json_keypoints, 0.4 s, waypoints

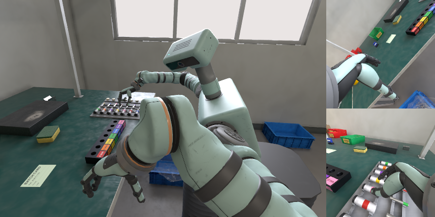R 624 -226 64, -6 64 -77, 100 9 0, 17, tips 13 19 105, 13 59 105, 5 37 62. L 355 433 194, 0 0 -100, -100 0 0, 81, tips 13 10 103, 18 -89 104, 3 -90 105. Base. Camera 224 648 494, 17 -88 -44, -98 -19 1
{"right": {"points": [631.9, -302.6, 155.7, 606.1, -227.4, 63.9, 642.8, -223.9, 63.8], "thumb": [12.8, 18.7, 104.6], "index": [13.3, 59.4, 105.3], "middle": [5.3, 36.8, 62.3]}, "left": {"points": [355.3, 433.6, 313.9, 304.8, 433.5, 194.0, 405.4, 433.4, 193.8], "thumb": [12.7, 10.3, 103.3], "index": [17.8, -89.0, 104.3], "middle": [3.4, -89.5, 105.2]}, "base": [0.0, 0.0, 0.000]}

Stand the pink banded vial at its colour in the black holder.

{"right": {"points": [632.4, -303.3, 147.6, 608.3, -228.3, 55.7, 640.4, -225.0, 55.7], "thumb": [12.3, 20.8, 105.1], "index": [12.6, 58.7, 105.6], "middle": [5.4, 36.3, 62.8]}, "left": {"points": [354.9, 434.3, 313.7, 304.5, 434.2, 193.7, 405.1, 434.1, 193.6]}, "base": [0.9, 0.2, -0.001]}
